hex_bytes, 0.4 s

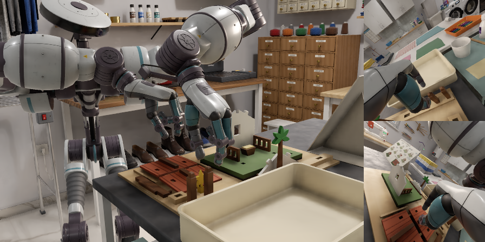R -41 265 949, 25 97 -7, 91 -26 -31, 6, tips 21 39 154, 23 77 155, 9 54 93. L 52 261 734, 2 100 -3, -66 3 75, 20, tips 21 -30 153, 23 -86 155, 9 -55 93. Camera 396, -1 24 97, 100 3 0

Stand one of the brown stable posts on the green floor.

800800800800800800F1480080080080080080080080080080D80182B7F98067F9D4A800800800800800800800800800
